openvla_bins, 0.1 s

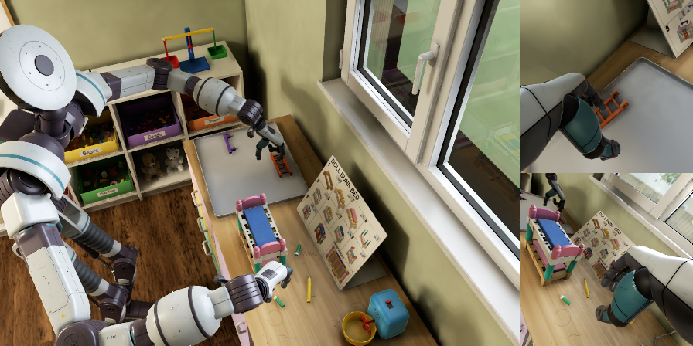R 44 354 1462, 14 60 79, 61 -68 41, 40, tips 22 28 153, 33 88 154, 9 88 154. L 42 -70 2138, -15 71 69, -99 -5 -16, 45, tips 22 -13 153, 21 -103 155, 9 -54 93. Base. Camera 1564, -5 -70 -71

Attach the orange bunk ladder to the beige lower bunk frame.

128 128 128 128 128 128 86 128 128 128 128 128 128 128 128 128 129 127 135 127 123 123 97 128 128 128 128 128 128 128 128 128 128 128 128
